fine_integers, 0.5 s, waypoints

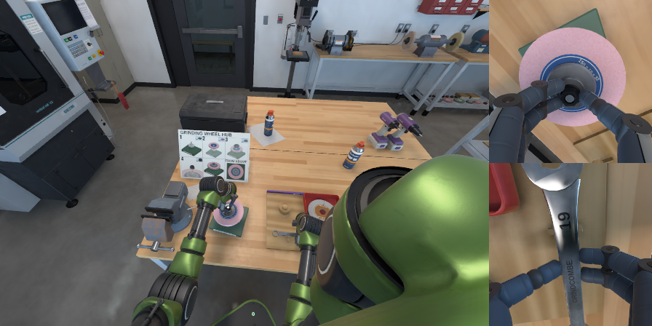R 271 -423 961, -6 3 -100, -82 56 7, 16, tips 0 -17 129, 12 16 130, -12 16 130. L 528 -187 1042, -2 6 -100, 27 -96 -6, 17, tips 0 18 145, 12 -15 146, -12 -16 147. Base. Camera 103 -41 1836, 59 -33 -74, -49 -87 0
27069,-42289,96143,14437,-27417,-890,1578,0,-1659,12870,1152,1618,13026,-1152,1640,12990,52814,-18661,104209,-30537,-4259,136,1697,0,1846,14525,1151,-1529,14626,-1152,-1593,14669,0,0,0

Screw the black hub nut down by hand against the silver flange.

27070,-42257,96210,14439,-27415,-883,98,0,-1221,12626,1152,1243,12872,-1152,1348,12849,52730,-18736,104237,-30751,-3591,103,0,0,980,14217,1152,-867,14426,-1151,-817,14403,-4,6,1
